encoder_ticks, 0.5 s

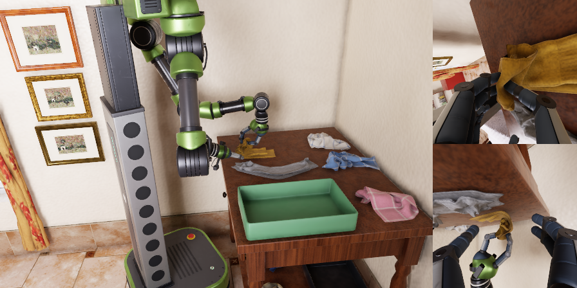R joints -66 -38 117 -67 -75 -18, 327 -63 823, 69 45 -56, -55 84 0, 90, tips 0 -54 145, 12 53 147, -12 53 147. L joints -34 19 81 1 -99 164, 444 3 835, -40 48 -78, 49 -61 -62, 2, tips 0 7 141, 12 -12 146, -12 -12 146. Torso joints 629. Base. Camera -327 -1252 1542, 39 81 -43, 89 -46 -5
1296,1617,3375,1288,1198,1843,90,0,-54,145,12,53,147,-12,53,147,1661,2267,2972,2054,920,3908,2,0,7,141,12,-12,146,-12,-12,146,629,0,0,2048

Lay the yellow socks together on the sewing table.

1295,1616,3375,1288,1198,1843,90,0,-54,145,12,54,147,-12,53,147,1642,2371,2767,2012,883,3922,0,0,-13,129,12,9,134,-12,10,135,629,0,0,2048
